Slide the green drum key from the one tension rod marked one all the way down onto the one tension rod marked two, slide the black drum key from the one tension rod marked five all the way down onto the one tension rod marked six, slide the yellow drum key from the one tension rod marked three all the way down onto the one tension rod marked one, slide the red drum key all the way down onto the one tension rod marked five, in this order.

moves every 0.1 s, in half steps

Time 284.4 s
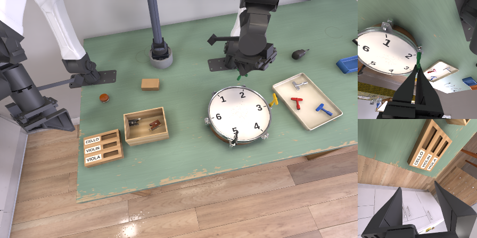C564 R408627304509587451583466455075 L548624348531592477569495572006

L546510487473426487500
L538514489478442488500
L529516494483458490500
L519514495
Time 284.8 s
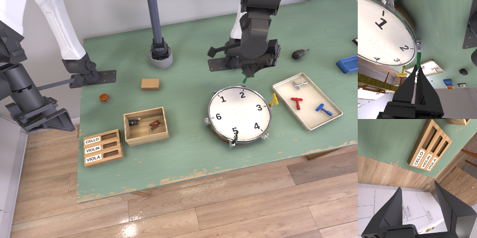C564 R408627304509587451583466455075 L553625347542588480546498589006

L515510496490480494500
hold
L509502493493490496500
hold
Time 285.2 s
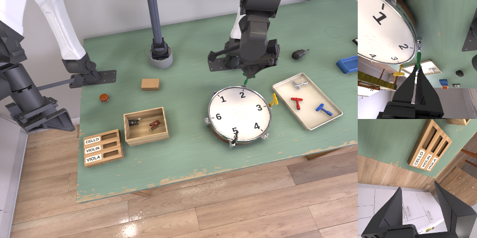C564 R408627304509587451583466455075 L554626347545587480540500592006

L507502496
hold
hold
L501510498498500501500
L498516499499502502500
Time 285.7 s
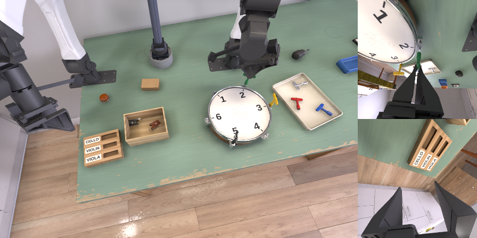C564 R408627304509587451583466455075 L554626347545587480539501592006

L495520497501504504500
L495520497
L497518497499500502500
L499516498496496501500
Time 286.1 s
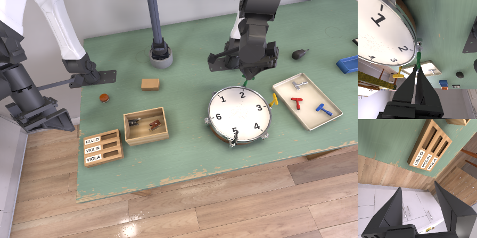C564 R408627304509587451583466455075 L554629347545587480540500592006

L499516502498496499500
L497516503499500496500
hold
L499508504
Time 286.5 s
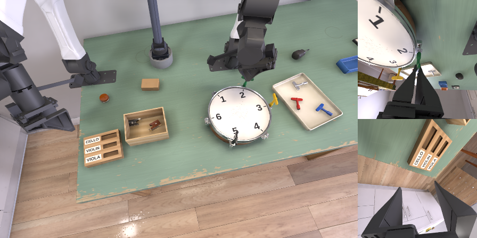C564 R408627304509587451583466455075 L553630347545587480540500592006

hold
hold
L502508499501500502500
L503510497499500504500
